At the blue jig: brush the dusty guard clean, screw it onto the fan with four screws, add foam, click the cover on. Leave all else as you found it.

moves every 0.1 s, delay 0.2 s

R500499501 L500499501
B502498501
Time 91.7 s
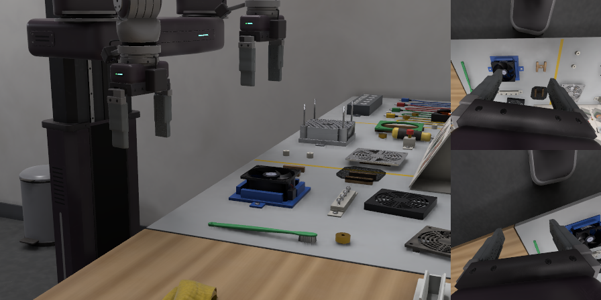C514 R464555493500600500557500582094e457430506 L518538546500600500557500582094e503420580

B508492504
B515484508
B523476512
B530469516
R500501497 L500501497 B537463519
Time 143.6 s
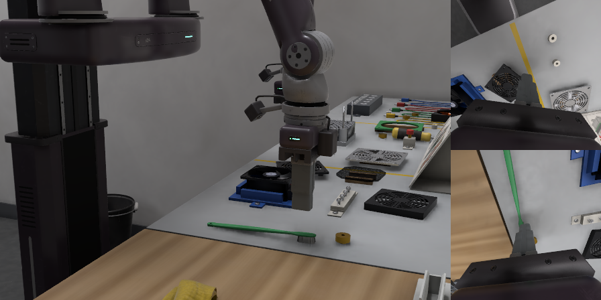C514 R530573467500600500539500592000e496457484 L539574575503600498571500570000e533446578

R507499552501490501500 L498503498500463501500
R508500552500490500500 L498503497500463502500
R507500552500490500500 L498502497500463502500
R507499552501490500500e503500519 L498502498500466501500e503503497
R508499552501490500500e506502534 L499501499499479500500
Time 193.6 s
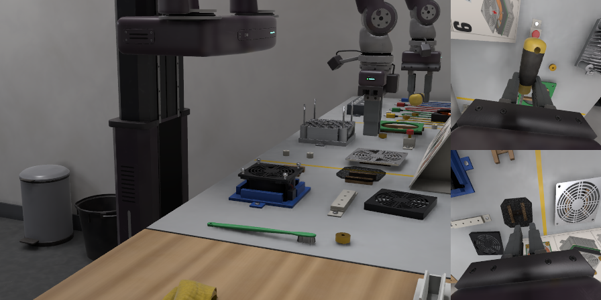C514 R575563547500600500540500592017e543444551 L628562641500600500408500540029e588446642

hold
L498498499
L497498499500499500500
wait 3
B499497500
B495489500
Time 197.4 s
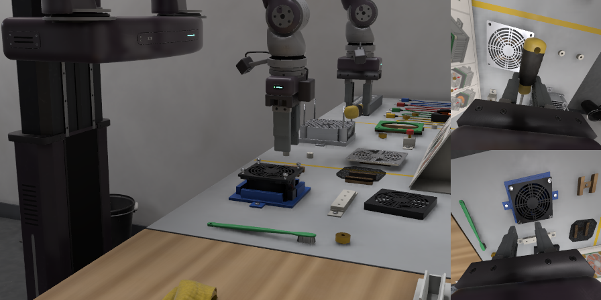C514 R527559510505599512540487591057e491440508 L573562591500600501408500539029e538442593

R496481517517499493500 L466501461498499501500
R496481517517500493500 L466501463495499502500
R495481517517500493500 L467500464491500504500
R495480517517500493500 L469498469487500506500
R495480517517500493500 L474497473484500507500
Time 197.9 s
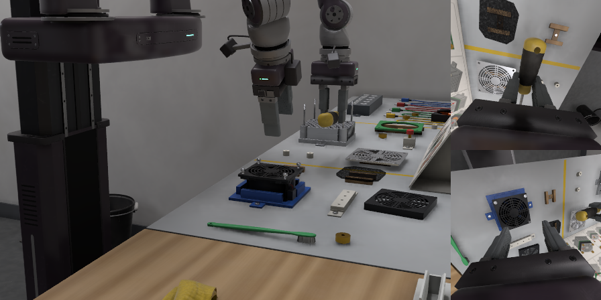C514 R525550518517590541536456582066e481437504 L555563570499600497408500539029e532439580

R495480517517499493500 L476497475482500507500
R495481516515499493500 L477497476482500507500
R497488510510500496500 L478496476483500507500
R498495503 L478495476483500507500
R499499500 L477495476482500507500
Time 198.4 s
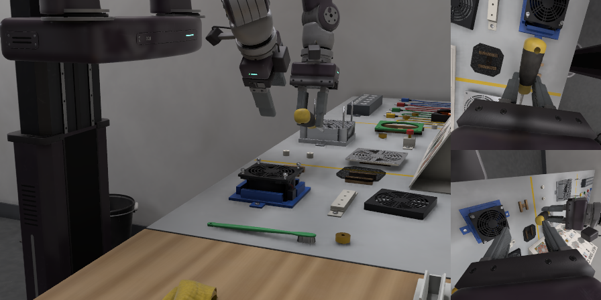C514 R522540527527572564528431566066e476437501 L542562556487594469408499539029e527442583

L477495476482500507500
L476495476483500506500
R499501502 L478495478484500506500
R501507508 L487496487489500504500
R505514514 L496497495
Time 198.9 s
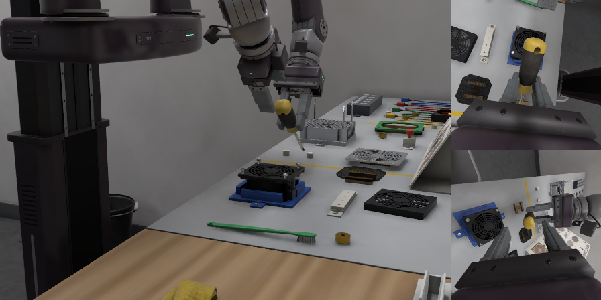C514 R522540527527571565528429565066e476438501 L529561543476579443408500539029e526448583

R507518517
R506518517
R505516516 L499499501
R504514514
R503512511
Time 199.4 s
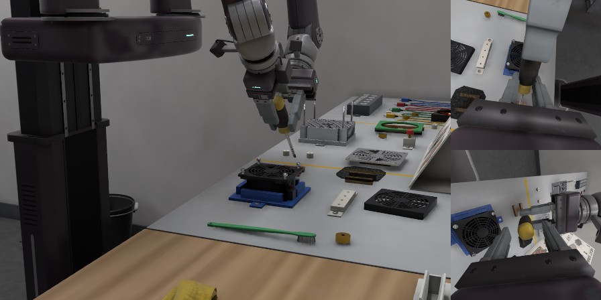C514 R526548535527571565528429565066e482445505 L527560541474574438408500539029e526449583

R502509509
R501504505
hold
hold
R499499500500500499460
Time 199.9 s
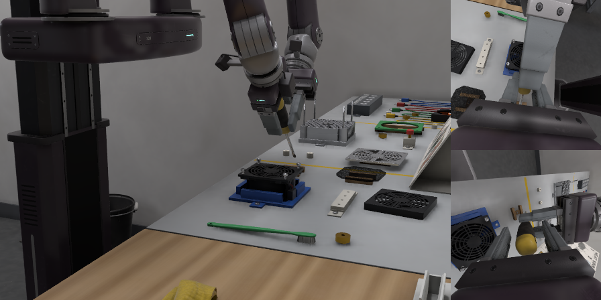C514 R527553539527571565528429565066e484449507 L527560541474574438408500539029e526449583

R499499500500500499460
R499499500500500500460
R499500500500500500469
hold
hold
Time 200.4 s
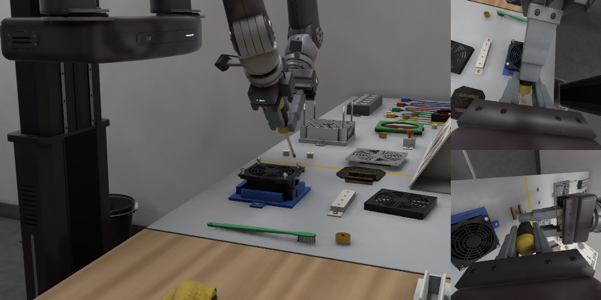C514 R527553539528571565527429565030e483449507 L527560541473574438408499539029e526449583

hold
hold
hold
hold
L499499500500500499526
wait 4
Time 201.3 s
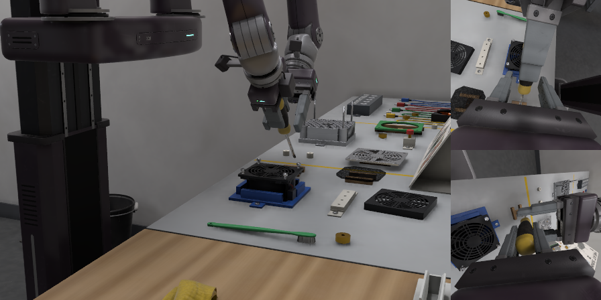C514 R527553539528571565528429565030e483449507 L527560541474574439408500539055e526449583

hold
L502500507
L507500518
R498493500495492494500 L510499526
R495482497485477484500 L511499528
R492475496479466477500 L510499529
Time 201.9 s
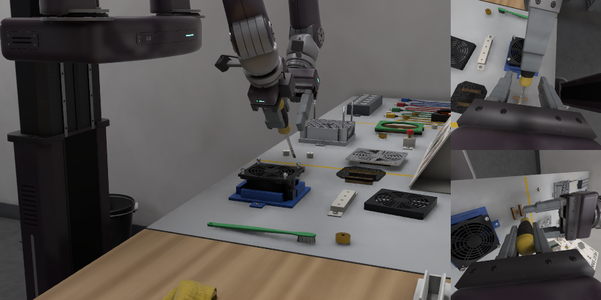C514 R527552539527571564522430568030e483448508 L530560547474574438408500539055e528449588

R491473495478461476500 L510499529500500500500
R491475495478459477500 L508500522
R492477495479458478500 L504500510
R493480496480457480500
R492482496480456482500e489481509 Le499500499
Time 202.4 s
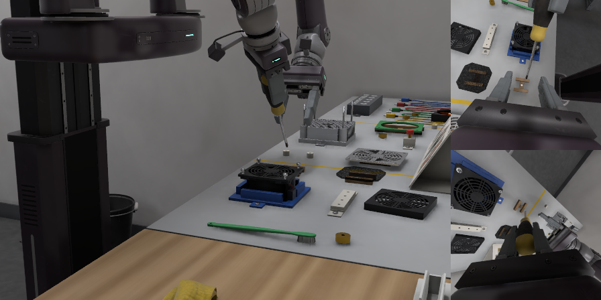C514 R523539536521584549445468577030e471434513 L535560560474574438408500539055e532450598

R492484496481455484500
R493487496482454486500
R493490497482453487500
R493492498483453489500
R492495498484453491500
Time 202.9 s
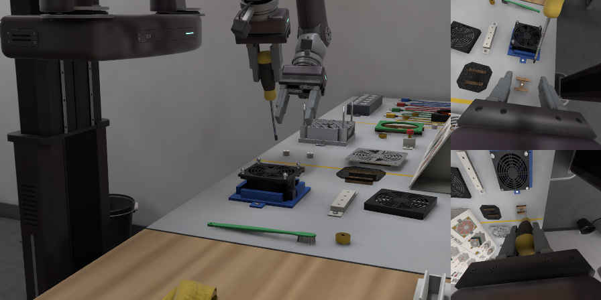C514 R520532534513594531401510511030e466426518 L535560559474574438408500539055e531450598

R493497497485452493500
R493499497487451495500
R493501498487451497500
R492503498488451499500
R492505498488451501500
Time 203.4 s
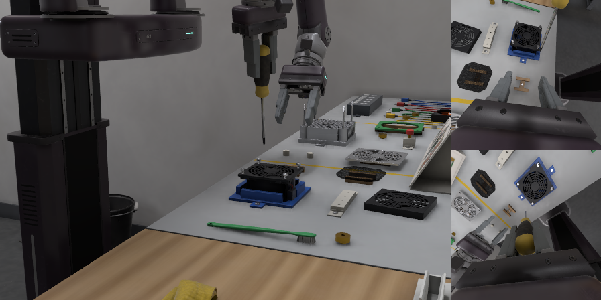C514 R516531533505599512433512427030e465425522 L535560559474574438408500539055e531450598

R494504498491462502500
R497501499496482501500
hold
hold
hold
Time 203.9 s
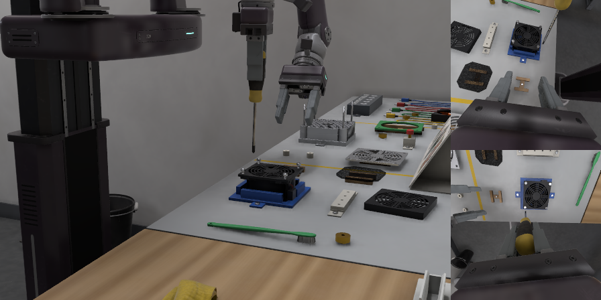C514 R515533533500600500480499402030e467426525 L535560559474574438408500539055e531450598

hold
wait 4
R500500499
R502500499
R504500498
R504500498
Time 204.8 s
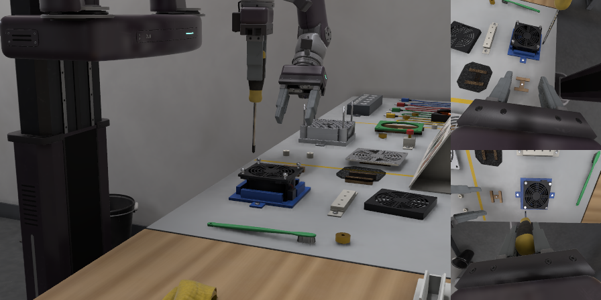C514 R515533532500600500480500402030e467426525 L535560559474574438408500539055e531450598

R503501498
R501502499
R500503499
R499504500
R498504500
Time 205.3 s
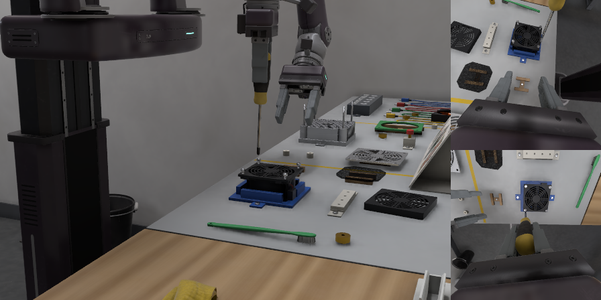C514 R517534532500600500480500402030e469427524 L535560559474574438408500539055e531450598

R499504500
R499504500
R498504500
R498499500
hold
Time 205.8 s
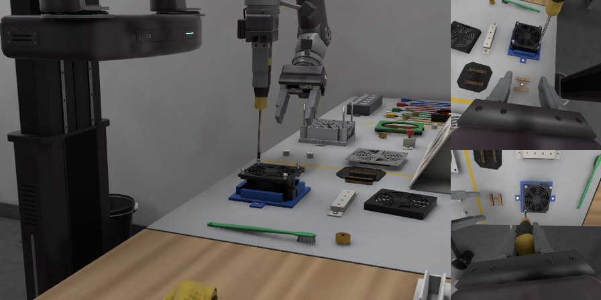C514 R517536532500600500480500402030e470428525 L535560559474574438408500539055e531450598

hold
hold
hold
hold
R498501500
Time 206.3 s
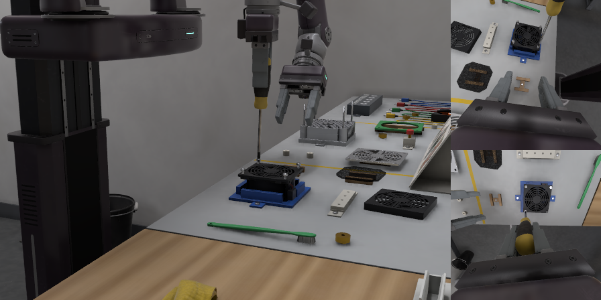C514 R517536532500600500480500402030e470428525 L535560559474574438408500539055e531450598

R498502500501500500500
hold
R498502500501504500500
R498502500501524501500
R497502500500543501500
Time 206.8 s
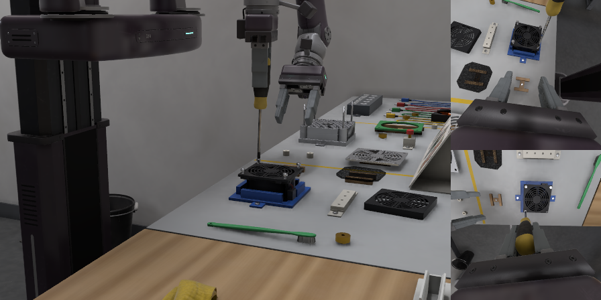C514 R517536532500600500478500403030e470428524 L535560559474574438408500539055e531450598

R497502500500540500500
R497501500500528500500
R497501500501522500500
R498501500501520500500
R498501500500520500500
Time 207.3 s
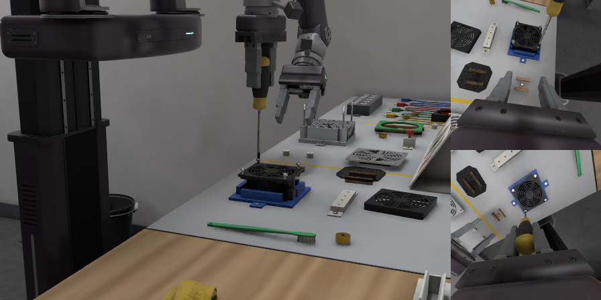C514 R516536531500600500427500432030e470428524 L535560559474574438408500539055e531450598

R498501501500522500500
R497501501500535500500
R497501501500550500500
R497501501501558500500
R498501501501559500500e499502500
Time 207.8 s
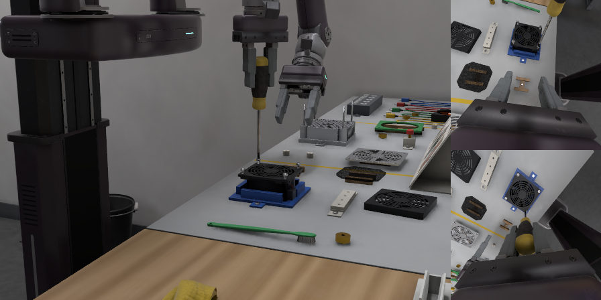C514 R516536532500600500401500484030e470427525 L535560559474574438408500539055e531450598

R498501502500559500500
R498501502500559500500
R499501502501559500500
R499501502501557500500
R499501501501543500500
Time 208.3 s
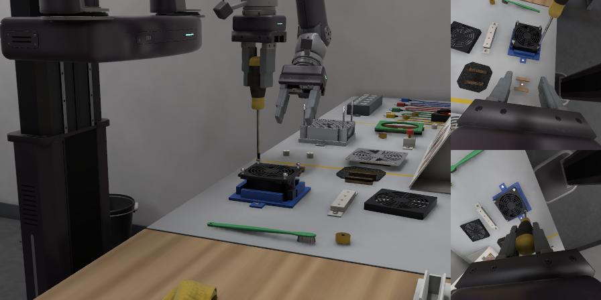C514 R515536532500600500440500580030e470428525 L535560559474574438408500539055e531450598

R499501501501528500500
R499501501500521500500
R499501501500520500500
R499501500501520500500
R499501500501520500500
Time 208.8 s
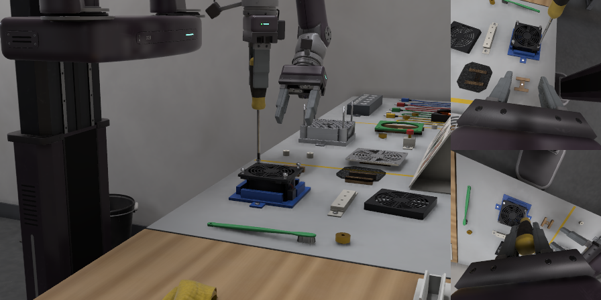C514 R516536533500600500493500600030e470427525 L535560559474574438408500539055e531450598

R499501501501520500500
R499501501500520500500
R499501501500519500500
R499501500501519500500
R499501500501520500500
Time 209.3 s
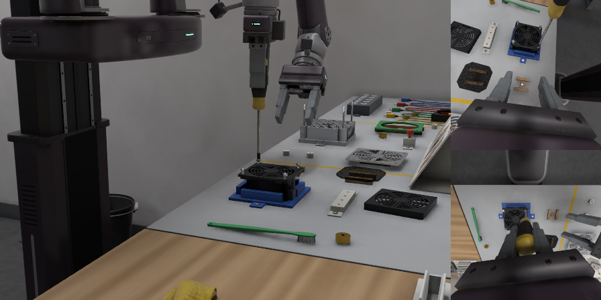C514 R516536533499600500529501596030e471427525 L535560559474574438408500539055e531450598

R499501500501523500500
R500501500500536500500
R500501500500547500500
R500501500500541499500
R499501500500529499500
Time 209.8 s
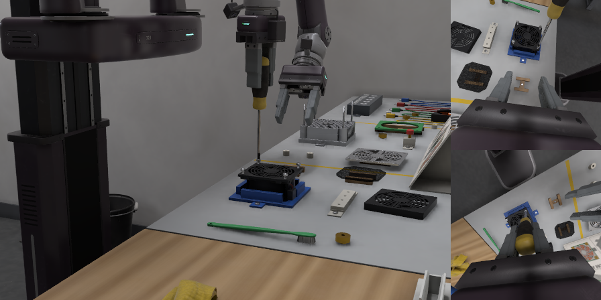C514 R517537533499600500576500565030e471427525 L535560559474574438408500539055e531450598

R499501500500522500500
R499501499500520500500
R499501499500519500500
R499501499500522500500
R499501499500536500500
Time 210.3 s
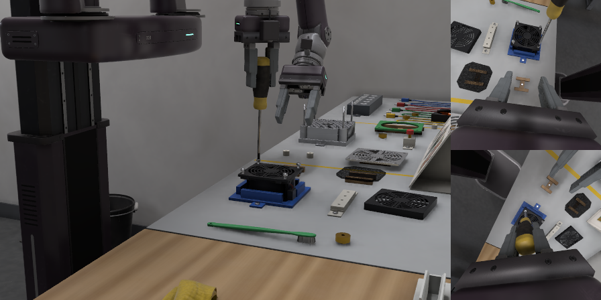C514 R517537533500600500597500526030e472427525 L535560559474574438408500539055e531450598

R499501499500550500500
R499501498500557500500
R499501498500559500500
R499501498500560500500
R498501499500555500500
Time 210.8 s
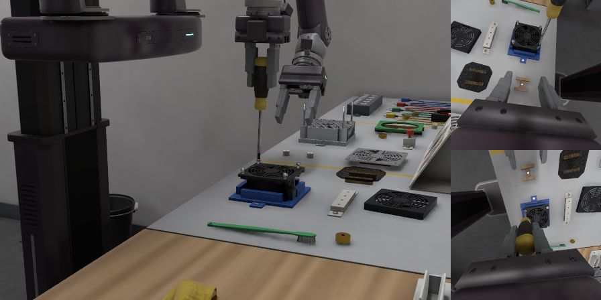C514 R517537532500600501582500442030e472427525 L535560559474574438408500539055e531450598

R498499499500531500500
R499497500500506500500
R499494500
R499492500500494500500
R498495501500476500500
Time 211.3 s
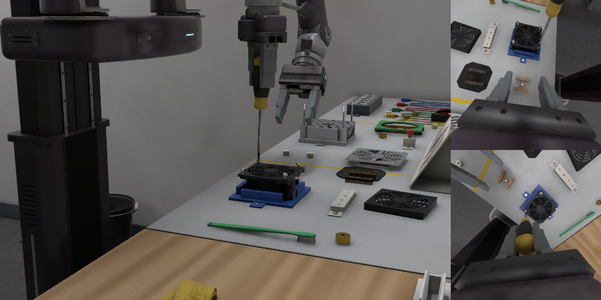C514 R517536532500600500547500412030e472426525 L535560559474574438408500539055e531450598

R499498501500455500500
R499499501501445500500
R499499502501443500500
R498500502500442499500
R498500501500442499500
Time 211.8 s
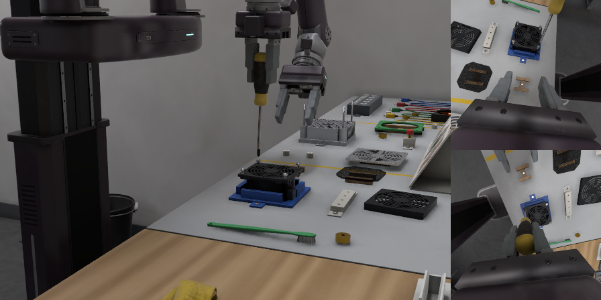C514 R517535533500600501595501469030e472425525 L535560559474574438408500539055e531450598

R497499500501443500500
R497499500501443500500
R497499500500443500500
R497499500500442500500
R497499499500442500500
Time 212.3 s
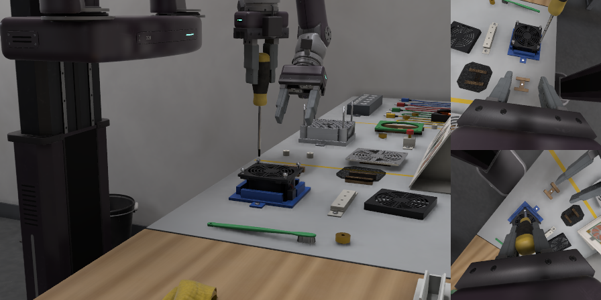C514 R517535533500600501573499569030e471425525 L535560559474574438408500539055e531450598

R497500499500443500500
R497500499500442500500
R497499498500442500500
R498499498500443500500
R498499498501442500500
